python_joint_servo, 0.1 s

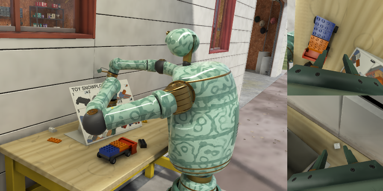R joints 109 45 -98 69 121 -82 15, 678 -322 140, 27 16 -95, 51 -86 0, 51. L joints 83 38 -70 123 127 -132 30, 430 139 105, 1 0 -100, 99 -16 1, 52. Torso joints 215. Base. Camera -70 1230 590, 29 -92 -25, -95 -31 8
right.servo_j([1.898, 0.792, -1.704, 1.205, 2.107, -1.426, 0.269])
right.gripper.move(0.051)
left.servo_j([1.443, 0.657, -1.220, 2.148, 2.216, -2.304, 0.520])
left.gripper.move(0.052)
torso.move(0.215)
base.move(0.000, 0.000, 0.000)

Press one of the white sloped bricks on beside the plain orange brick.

right.servo_j([1.803, 0.794, -1.740, 1.228, 1.968, -1.246, 0.341])
left.servo_j([1.439, 0.656, -1.220, 2.145, 2.213, -2.303, 0.517])
torso.move(0.216)
